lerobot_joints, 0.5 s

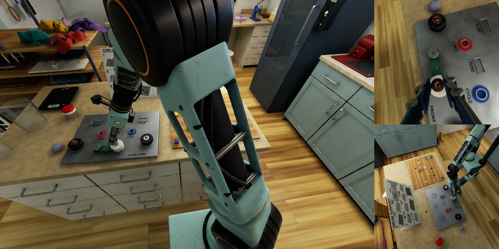R joints -43 24 -13 109 46 41 88, 418 374 108, 1 47 -88, 100 -2 0, 27. Torso joints 337. Base. Camera -2 123 611, 66 -10 -74, -15 -99 0
{"j1.pos": -42.7, "j2.pos": 24.2, "j3.pos": -12.8, "j4.pos": 109.1, "j5.pos": 46.5, "j6.pos": 41.0, "j7.pos": 88.4, "grip.pos": 20, "t1.pos": 337.1, "forward.pos": 0.0, "left.pos": 0.0, "turn_left.pos": 0.0}

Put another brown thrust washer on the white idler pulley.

{"j1.pos": -42.2, "j2.pos": 24.9, "j3.pos": -12.3, "j4.pos": 109.6, "j5.pos": 47.5, "j6.pos": 40.1, "j7.pos": 87.0, "grip.pos": 15, "t1.pos": 337.1, "forward.pos": 0.0, "left.pos": 0.0, "turn_left.pos": 0.0}
